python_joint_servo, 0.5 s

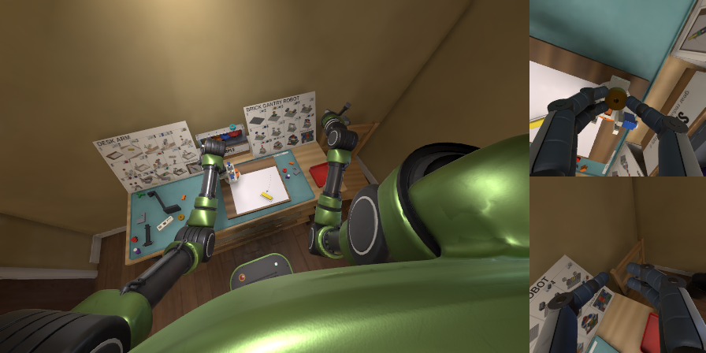R joints 30 3 122 20 -50 98, 566 -532 346, 51 -73 -45, -85 -49 -17, 24, tips 0 -21 146, 12 20 147, -12 20 146. L joints -23 23 79 -23 -72 -144, 626 34 125, -5 1 -100, 97 22 -5, 21, tips 0 19 144, 12 -21 146, -12 -19 146. Torso joints 762. Base. Camera 97 -24 891, 47 -16 -87, -33 -94 0
right.servo_j([0.531, 0.045, 2.133, 0.354, -0.881, 1.716])
right.gripper.move(0.024)
right.move_thumb(0.000, -0.021, 0.146)
right.move_index(0.012, 0.020, 0.147)
right.move_middle(-0.012, 0.020, 0.146)
left.servo_j([-0.398, 0.408, 1.381, -0.397, -1.265, -2.510])
left.gripper.move(0.021)
left.move_thumb(0.000, 0.019, 0.144)
left.move_index(0.012, -0.021, 0.146)
left.move_middle(-0.012, -0.019, 0.146)
torso.move(0.762)
base.move(0.000, 0.000, 0.000)

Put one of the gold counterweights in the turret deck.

right.gripper.move(0.023)
right.move_middle(-0.012, 0.020, 0.147)
left.servo_j([-0.397, 0.403, 1.348, -0.401, -1.228, -2.495])
left.gripper.move(0.007)
left.move_thumb(0.000, 0.006, 0.139)
left.move_index(0.012, -0.007, 0.142)
left.move_middle(-0.012, -0.008, 0.142)
